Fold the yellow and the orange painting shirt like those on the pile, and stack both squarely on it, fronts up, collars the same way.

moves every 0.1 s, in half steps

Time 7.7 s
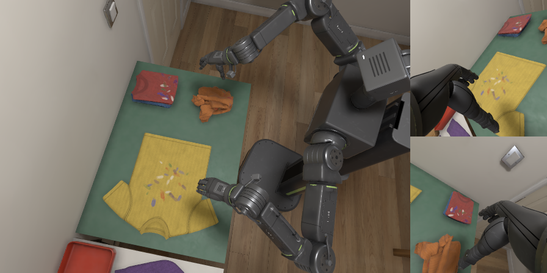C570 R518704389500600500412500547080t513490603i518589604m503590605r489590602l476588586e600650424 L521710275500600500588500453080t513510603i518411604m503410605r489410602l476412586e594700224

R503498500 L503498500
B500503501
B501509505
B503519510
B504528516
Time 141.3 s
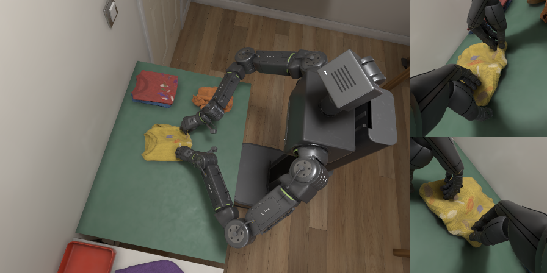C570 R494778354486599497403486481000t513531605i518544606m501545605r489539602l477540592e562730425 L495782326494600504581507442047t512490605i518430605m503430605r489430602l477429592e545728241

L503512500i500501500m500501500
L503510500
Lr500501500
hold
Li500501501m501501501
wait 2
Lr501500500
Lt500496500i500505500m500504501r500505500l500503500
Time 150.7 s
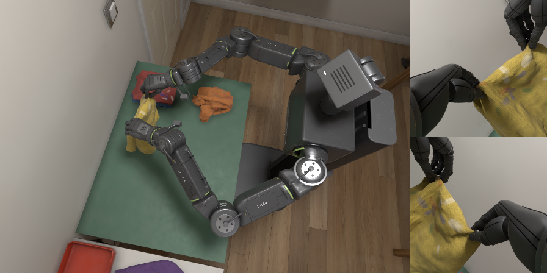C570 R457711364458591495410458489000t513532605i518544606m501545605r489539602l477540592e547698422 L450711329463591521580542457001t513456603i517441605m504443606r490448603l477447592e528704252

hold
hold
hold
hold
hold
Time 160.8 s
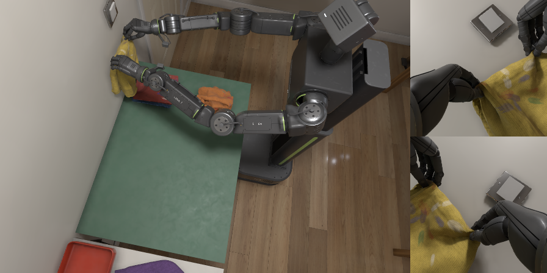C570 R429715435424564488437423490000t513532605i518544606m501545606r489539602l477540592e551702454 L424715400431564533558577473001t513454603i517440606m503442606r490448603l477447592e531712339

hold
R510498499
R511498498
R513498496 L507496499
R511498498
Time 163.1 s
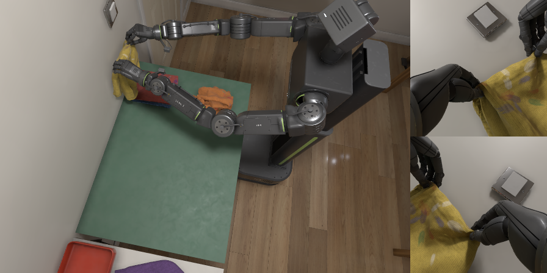C570 R430722435423562487439422490000t513532605i518545606m501545606r489539602l477540592e552710453 L425722400429562533556578473001t512454603i516440606m503442606r490448603l477447592e533718340

R546524493502500496500 L543522493499498496500r500502499
R560520491502500493500 L556520493497500494500e517538457
R568520492502500493500e542562549 L565522492496500493500e519538450
R568522492502500490500 L568524492495500491500r500501500
R564528493502500490500 L565530492496500490500
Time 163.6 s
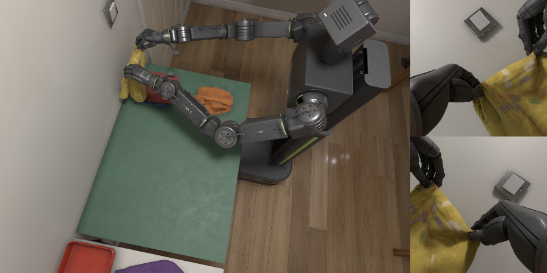C570 R441727433426566488435425490000t513532605i518545606m501545606r489539602l477540592e560723463 L436727399431565532559576472001t512455603i516440606m503442606r489449602l477448592e537727331

R558532493502500490500 L558532493496500490500
R556536493500500492500 L554536494498500491500
R556540493500500492500 L553540492496500493500
R553542492500500492500 L553542492496500493500
R551544494502500490500 L551544494496500490500
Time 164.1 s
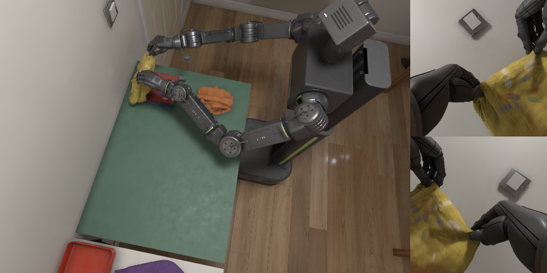C570 R453735432430571489430429489000t513532605i518544606m501545606r489539602l477540592e568732468 L447735397435570530564571470001t512455603i516440606m503442606r489449602l477448592e543735324

R548546494502500490500 L550546495496500490500
R548546494502500490500 L547546495496500490500
R544544495502500490500 L544544495495502491500
R540542493502498490500 L538542495495500491500
R536540494502498490500 L536540494495500491500
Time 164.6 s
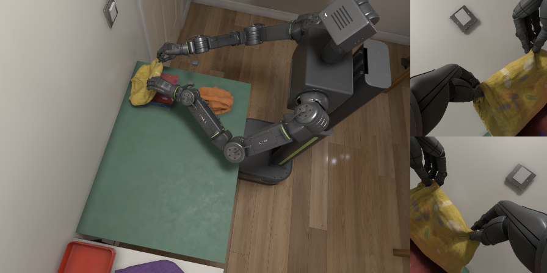C570 R462745431435576490425435488000t513532605i518544606m501545606r489539602l477540592e575738471 L457745396441576528568565468001t512455603i516441606m503442606r489449602l477448592e548740320

R534542496502500490500 L534540496496500490500
R533542497502500490500 L533540497496500490500
R531542496502500490500 L533542497496500490500e512510489
R531542496500500489500 L531542496496500490500
R531542496500500489500e514508509 L531544496496500490500
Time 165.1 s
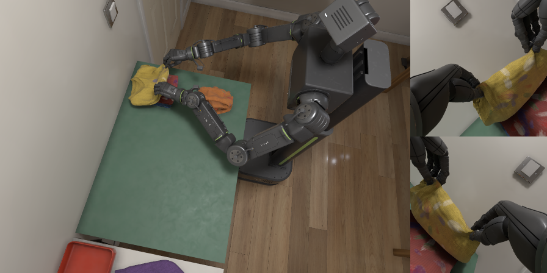C570 R469755430441580491421440488000t513532605i518544606m501545606r489539602l477540592e580742472 L464754395446580525573560466001t512455603i516441606m503442606r489449602l477448592e552743318

R530540497500500489500 L530542497496500490500
R529540496502500490500 L527540497495500491500
R526538495502500490500 L526538498495500491500
R524534497502500490500 L523534498495500491500
R520530498502500490500 L520528498496500493500
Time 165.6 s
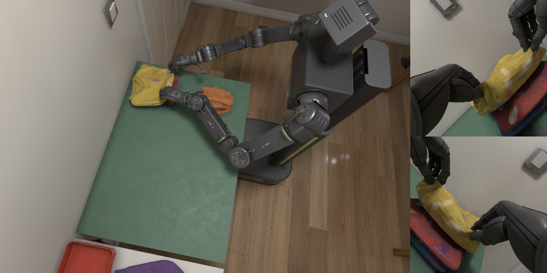C570 R475763429447585492416447487000t513532605i518544606m501545606r489539602l477540592e583744473 L469763394452585522577553464001t512455603i516441606m503442606r489449602l477448592e555746317

R517524498 L517524498497500494500
R513518499502500496500 L514518498499500496500
R510512499 L510512499499500496500
R506506500500500497500 L506506500
hold
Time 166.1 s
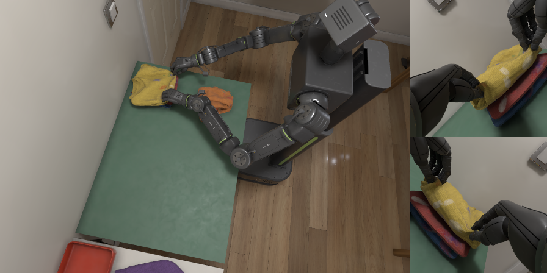C570 R477767429450586492415450487000t513532605i518544606m501545606r489539602l477540592e584745473 L472767394455587521578550463001t512455603i516441606m503443606r489449602l477448592e556746316

hold
hold
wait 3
R499498499
R497498500 L500498500
hold
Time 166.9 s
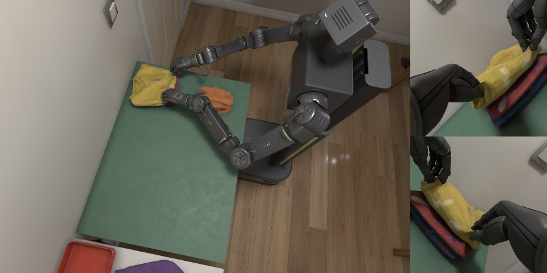C570 R477767429451587492414450487000t513532605i518544606m501545605r489539602l477540592e584745473 L472767394455587521579550463001t512455603i516441606m503443606r489449602l477448592e556746316

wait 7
R500498500
R499492501 L497492500
R496482501 L494484500
R489468502 L487470501
R483456502 L483456502
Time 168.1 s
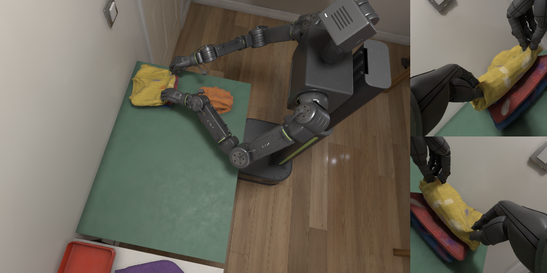C570 R475765429451587492414450487000t513532605i518544606m501545606r489539602l477540592e582744473 L470765394455587521579550463001t512455603i516441606m503443606r489449602l477448592e554745317

R479444503 L477442505500502500500
R477434505 L476434503
R477428505 L476428503e462460503
R479426503 L477426502
R484426501 L483426502501502501500
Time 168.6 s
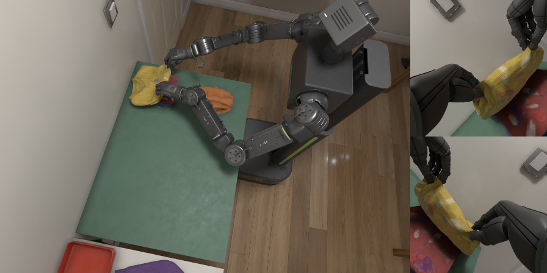C570 R470752430451587492414450487000t513532605i518544606m501545606r489539602l477540592e576737474 L465752395455587521578550463001t512455603i516441606m503443606r489449602l477448592e548739317

R489430500 L487428501
R494432497e476464509 L493432498500502500500
R499434496e478466509 L497434497
R502434496501500499500 L500434494499502499500
R503432497 L503432494499502499500
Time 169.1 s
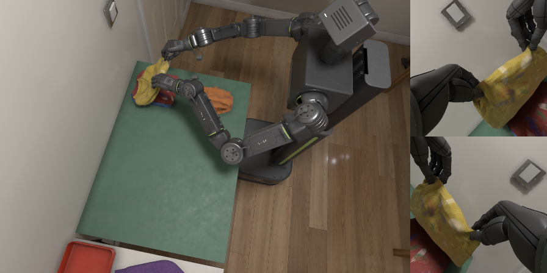C570 R468738430451587492414451487000t513532605i518544606m501545606r489539602l477540592e571730476 L463738395455587522578550462001t512455603i516441606m503443606r489449602l477448592e543732317

R505430493500500497500 L505432493497504497500
R505430493502500496500 L505430493
R505432490500500494500 L503430492499502496500
R506432489500498494500 L503432489499502496500
R506434486500498494500 L503434489497502494500
